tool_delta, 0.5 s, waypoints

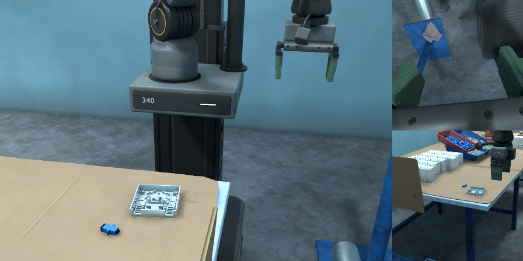R 228 223 804, 0 100 0, -98 0 18, 94. Camera 440, 0 41 91, 100 -1 0

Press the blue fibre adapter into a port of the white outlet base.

R528528509500500502460
